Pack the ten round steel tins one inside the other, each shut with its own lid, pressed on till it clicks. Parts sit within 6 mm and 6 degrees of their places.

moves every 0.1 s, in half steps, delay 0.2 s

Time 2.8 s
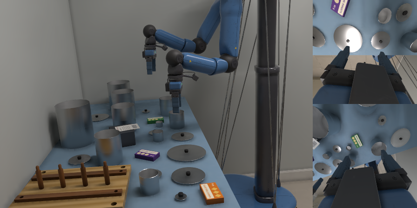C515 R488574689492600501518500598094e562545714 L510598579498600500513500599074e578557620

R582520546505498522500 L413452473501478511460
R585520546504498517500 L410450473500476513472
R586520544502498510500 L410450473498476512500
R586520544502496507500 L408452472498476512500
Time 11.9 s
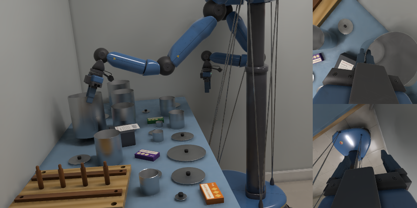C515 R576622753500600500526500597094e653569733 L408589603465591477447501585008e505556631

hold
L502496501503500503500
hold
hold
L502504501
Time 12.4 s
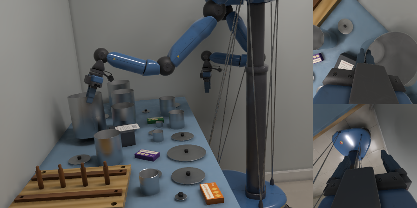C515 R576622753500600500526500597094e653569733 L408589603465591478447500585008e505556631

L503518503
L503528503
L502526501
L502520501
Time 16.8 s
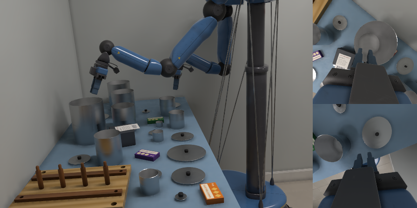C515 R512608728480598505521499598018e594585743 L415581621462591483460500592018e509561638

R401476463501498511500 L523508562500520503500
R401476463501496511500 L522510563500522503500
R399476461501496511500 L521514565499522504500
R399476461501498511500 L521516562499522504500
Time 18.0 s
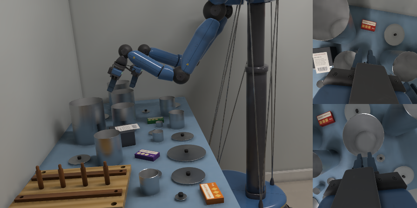C515 R447594704458591507516500599018e543559724 L427589661453588503506500600018e526573650

R452490480 L506508526500510500500
R475496492 L505504515
hold
hold
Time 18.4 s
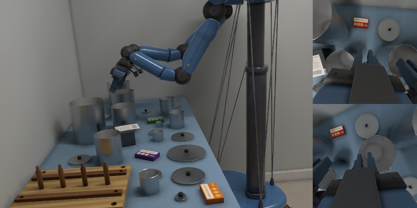C515 R433591698454589507515500599018e534548721 L428591668454588506514500599018e527574651

L500498500
hold
hold
B500498504
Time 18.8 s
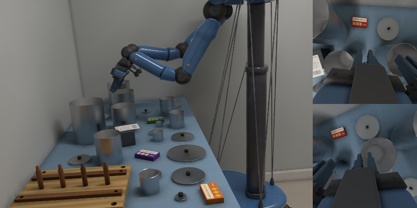C515 R433591698454589507515500599018e535548721 L428591668453588507514500599018e527574651

B501494516
B503488533
B504482549
B505477559
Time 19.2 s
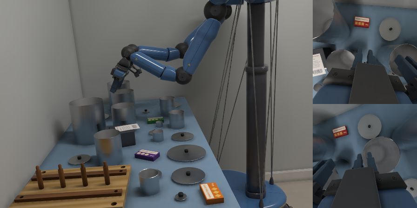C515 R433591692454589504510500600018e533548720 L430591661453588504509500600018e529574650

B505476564
B505476564
B505478559
B504482548
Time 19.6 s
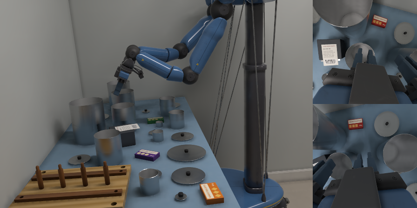C515 R437591667454589494488500599018e529548716 L440591637453588494488500599018e538574647

B503488534
B501495517
hold
hold
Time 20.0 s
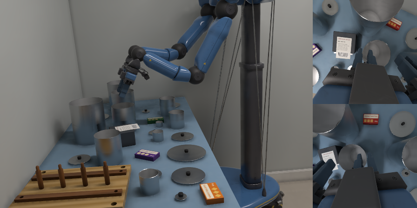C515 R439591657455589491480500598018e527548713 L446591627454588490479500598018e544574645

hold
hold
hold
R499514504 L499514504
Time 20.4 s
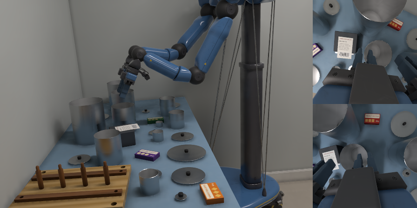C515 R440591657454589491480500598018e527548713 L446591627454588490479500598018e544574645

R500532506 L500532506
R502548504 L502548504
R500554503 L500554503
R500550503 L500550503
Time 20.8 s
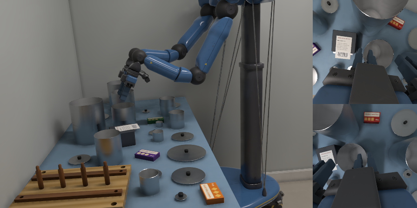C515 R440597658455589491480500598018e528549714 L446597628454588490479500598018e546575646

R502540501 L502540501
R500530500 L502530501
R500522500 L502522501
R500510500 L500510500
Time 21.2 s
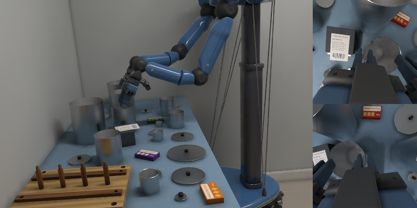C515 R439608658455589491480500598018e528549714 L446608628454588490479500598018e549576646

hold
hold
R503500500499500502482 L500498500500500500482
hold
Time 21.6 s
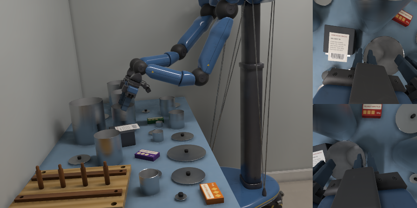C515 R439608658455589491480500598018e528549714 L446609628454588490479500598018e549576646

R500500500
hold
hold
hold
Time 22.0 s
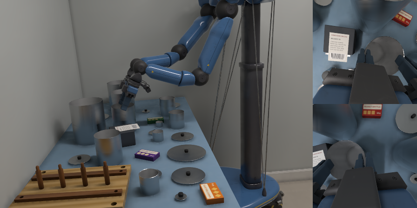C515 R439609658454588490480500598006e528549714 L446608628454588490479500598006e549576646

R503498500500498500500
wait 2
R501482498 L500482500
R500460500 L500462500
R500432503 L500434503
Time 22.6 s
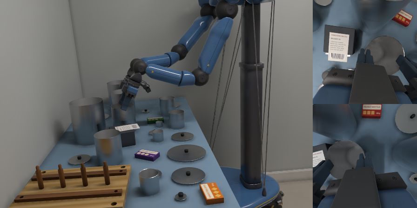C515 R440608658454588491480500598006e528550714 L446608628454588490479500598005e549576646

R502412507 L499414507
R500400516500500500500 L497400516500502500500
R498396527 L495396527
R495402543498500499500 L492400543500502500500
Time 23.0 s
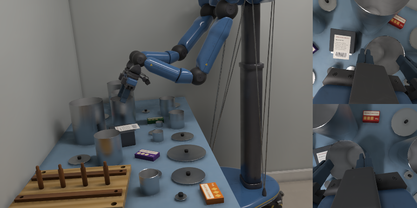C515 R439593659454588491480500598006e528550715 L446593629454588490479500598005e543573646

R493410560498502499500 L489410559502504501500
R492424577 L486424578500506503500
R490438589500502500500 L486436591499506502500
R492446596498504499500 L486446596
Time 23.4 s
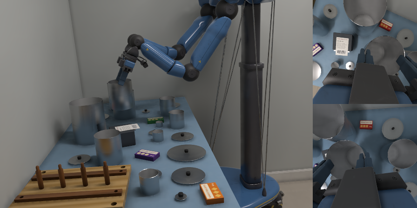C515 R438572670454588492482500598006e525550719 L444572640454588492481500598005e534567650

R494450597498504499500 L488450597502506501500
R496458594500504500500 L491458594502506501500
R497468587500504500500 L493466589500506500500
R498478567 L494478569
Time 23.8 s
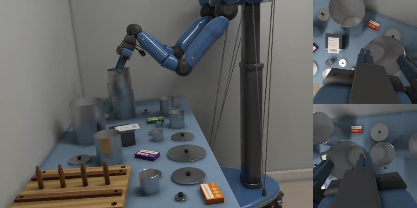C515 R436560693453588494486500599006e522553728 L441560663454588493485500599005e527562660

R498488546500502500500 L497488547502504501500
R500494521 L499494523
hold
hold
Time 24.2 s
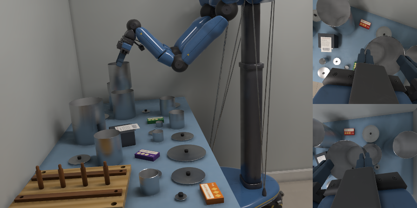C515 R436557704453588495488499599006e521554733 L440557674453588494487500599005e525559666

hold
hold
hold
hold
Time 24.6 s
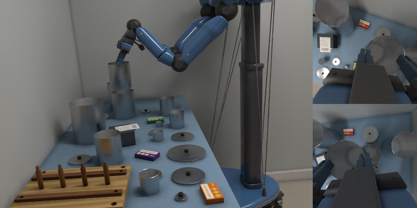C515 R436557704453588495488499599006e521554733 L440557674453588494487500599005e525559666

L502496501
hold
L502498501
hold
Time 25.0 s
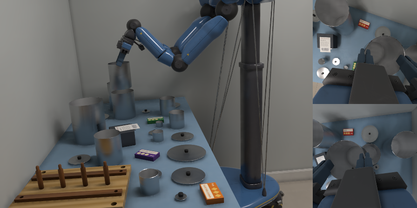C515 R436557704453588495488499599006e521554733 L440557674453588494487500599005e525559666

hold
R501500514 L500500516500502500500
R500504531497502500500 L497502531500504500500
R497506547497504500500 L493504549500506500500
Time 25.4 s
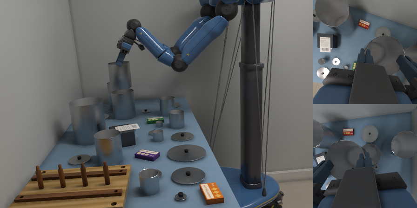C515 R436557706453588495489499599006e521554733 L440557676453588494488500599005e525559666

R495506559500504500500 L491506560503506500500
R496508560500502500500 L495510561503506500500
R500514552500502500500 L496514554500506500500
R502520538500502500500 L498520540500506500500
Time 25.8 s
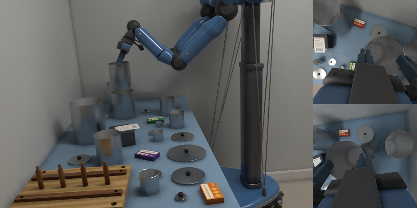C515 R435559719454588496492500600006e521557739 L438559689453588496491500600005e525557672

R502526523 L501526524
R502526510499500502500 L501526511
R502524501 L502524504
R501524498 L503522500
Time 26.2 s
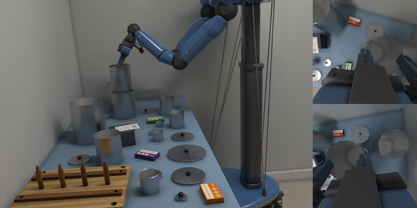C515 R435565724453588497493500600006e524560743 L437565693453588496492500600005e527558674

R501522498 L502522501
R500520500 L502520501
R501518498 L502518501
R501510498 L502510501
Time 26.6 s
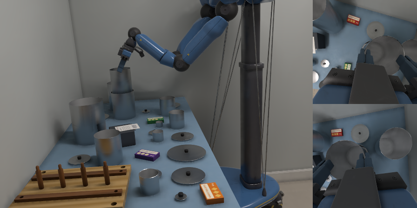C515 R435570723453588497493500600006e526563744 L437570693453588496492500600005e529560673

hold
hold
R499510507502498501500 L504510493500502500500
R500522516503498500500 L503524484497502500500
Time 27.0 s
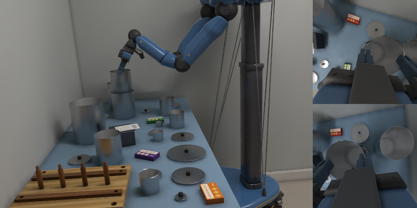C515 R435571723453588497493500600006e527563744 L437571693453588496492500600005e529561673

R499530523506500500500 L504532477496502499500
R497534531507502501510 L502534470493500499510
R496536536507502501506 L501534464493500499506
R496534539507502501511 L501534462493500499511
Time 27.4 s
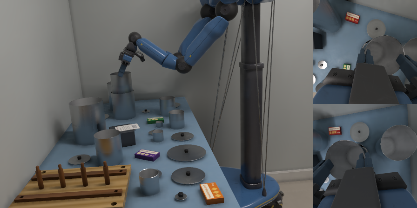C515 R435578723453588497492499600006e529565745 L438578693453588497494500600006e532563672

R496534541 L502534460
R496534544 L502534457
R498532530 L502532470493498499500
R498530530 L501532472
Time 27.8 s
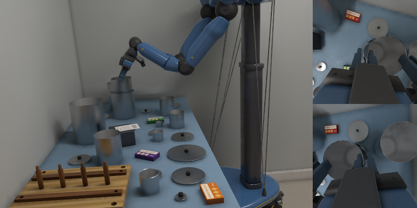C515 R435585725453588497492499600021e532568746 L438585691453588497494500600023e535566670

R498530527 L501530474
R498530527 L501530474
R498530527 L501532474493498499504
R498530527506502500504 L502530473
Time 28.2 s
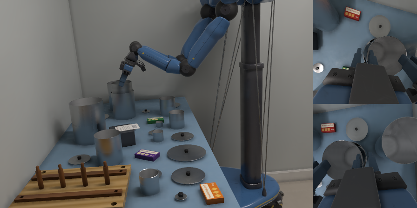C515 R435591726453588497492499600023e534569747 L438591691453588497494501600023e536567670

R498528527 L504530474
R498528527 L502530476
R498528527 L501528474
R498528527 L501528474
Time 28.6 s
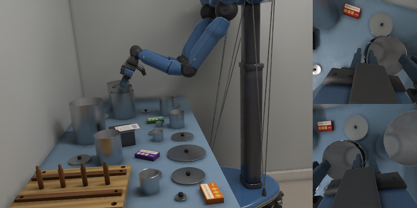C515 R435598726453588497492499600023e536570747 L438598691453588496494501600023e538569669

R499526526 L502528473
R499526526 L504528474
R498526527 L502528476
R498526527 L501526474
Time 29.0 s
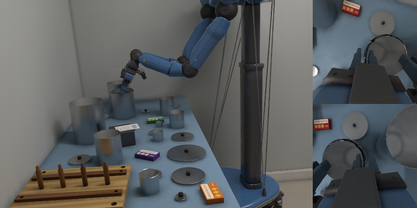C515 R435603726453588497492499600023e537571748 L438603691453588496494501600023e539570669

R498520527 L501522474
R498516524506502500508 L502516476494498498508
R500506516504502501500 L501508483496498499500
R499498507502502501500 L501500493497498500500
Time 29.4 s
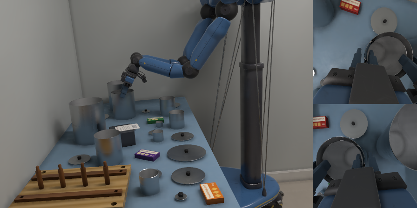C515 R435608726453588496492500600022e538572748 L438607691453588496493501600022e540570669

R500494500 L500494500500500500500
R500490494499500502500 L499488507502500501500
R498486493498500512500 L498484506501500511500
R497484500499500523500 L496484502497500521500
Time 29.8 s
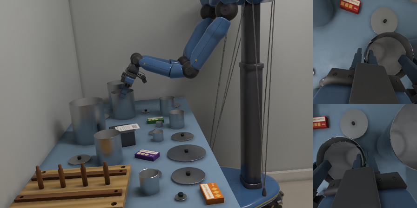C515 R434606725452587496492500600021e538572748 L437606692452588497493500600021e540570669

R497484503498500527500 L497484497496500526500
R496484505499500526500 L498484496498500527500
R497490503500500516500 L498490496499500517500
hold
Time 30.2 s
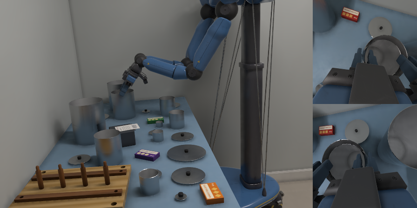C515 R434603725437577495492500600021e545576749 L437603692437577495493500600021e547574668

hold
R500500500500500500479 L497502500500500500479
L500500500
hold
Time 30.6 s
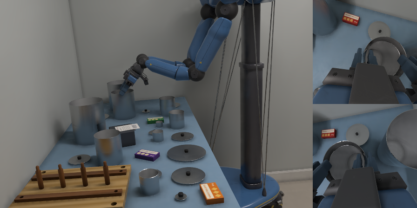C515 R433603725436577495492500600021e546576749 L436603692436577495493500600021e547574667

hold
R500500500
hold
hold
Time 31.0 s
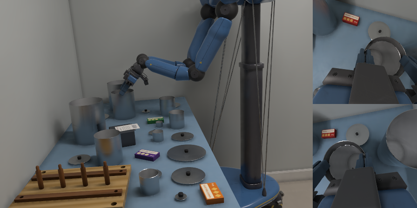C515 R434603725436577495493500600003e546576749 L436602692436576495493500600004e547574667

hold
R500486497 L499486502
R498466499 L499466502
R500438500 L499438502
R502418501 L500418503
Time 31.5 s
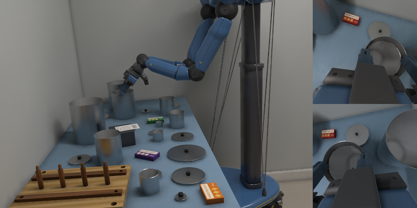C515 R433600725436577496493500600003e545576749 L436600692436577495493500600003e547574668

R502404501499500502500 L499402504502502501500
R502398504 L498396506
R501396508500502500500 L495394509500502500500
R500398513500502500500 L493394515500504500500
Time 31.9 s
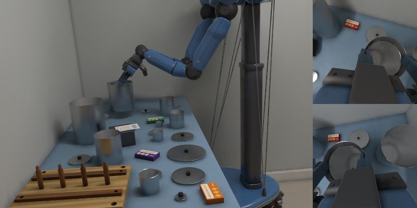C515 R433583726436577496494500600003e539572748 L436583692436577496493500600003e541570670

R499398520500504500500 L489396522500506503500
R497402529499504502500 L488400529500508503500
R495418540499508502500 L485414542500512500500
R496434551499512502500 L479430556500514500500
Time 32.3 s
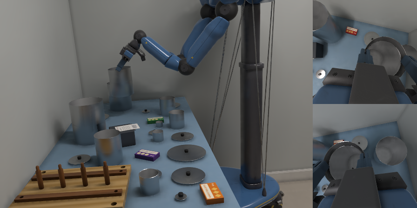C515 R433559731436577499498500600003e529566746 L434559697436577498497500600003e531562675

R494448563500512500500 L475446566502514501500
R493460567500512500500 L476460569502514501500
R493474554499508502500 L482474558502512501500
R497484537499504502500 L489484541
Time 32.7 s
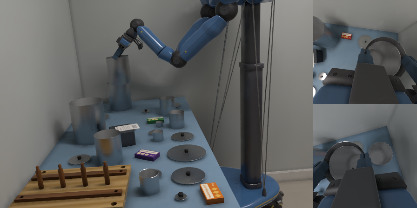C515 R431548742436577505507500600003e522560750 L429548708436577504506500600003e523552682

R501492517 L497490519502504501500
L502492504
R502498494500498500500
hold
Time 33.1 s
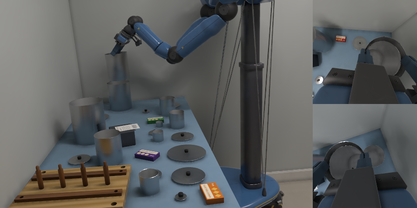C515 R430545749436577507511500599003e521559752 L427545716436577507511500599003e522549684

hold
R502500501 L500498506
R500500513500500500500 L499500517500502500500
R497502529 L494502532
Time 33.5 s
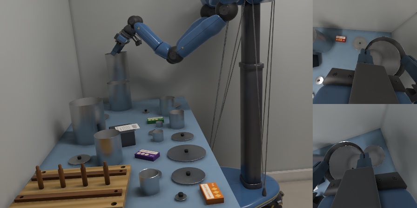C515 R430545749436577507511500599003e521559752 L427545715436577507510500599003e522549684

R493504549500502500500 L487504552500504500500
R492506564499504502500 L484506568500506500500
R491508569499504502500 L483506572502508501500
R491508566500504500500 L484504571502508501500
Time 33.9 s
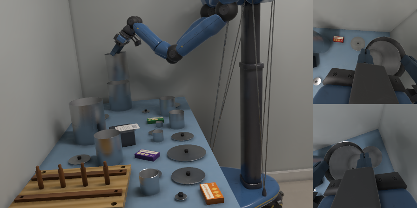C515 R429546757436577509513499599003e521560757 L425546724437577508513500599003e521544689

R492508556500504500500 L487506562502506501500
R494512547500502500500 L489510553502506501500
R496520536498502499500 L492518540
R498526524 L494522529
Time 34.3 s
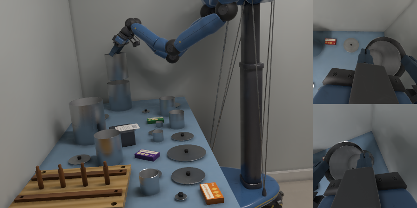C515 R426549773437576512518499598003e521560763 L421549740437577511518500598003e520538695

R501528511 L500526516500502500500
R502526501 L502524504
R503524497 L503522500
R502522494 L501522498
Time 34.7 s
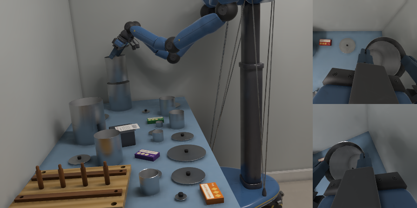C515 R425555777437577512519500598003e523562765 L420555744437577512519500598003e520537696

R502520494 L501520498
R502518494 L503518500
R503512497 L503510500
hold
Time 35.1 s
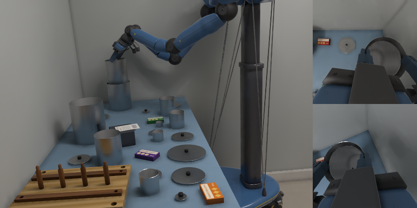C515 R425559777437577513519500598003e525564765 L419559743437577512519500598003e521539695

R504498495
hold
hold
R505512504503498500500 L501512490497500503500
R507528514506498500500 L498526480493500502500
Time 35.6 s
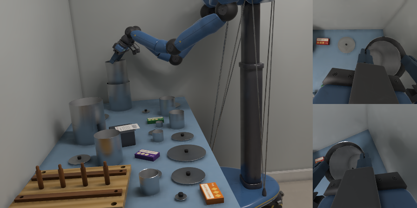C515 R425560777437577513519500598003e526564765 L420560744437577512519500598003e521539695

R507540522508498499500 L495536472490500502500
R508544533513500498510 L491540464490500502510
R510544537 L492544457490498502509
R509542539508504499514 L491542453492496501514
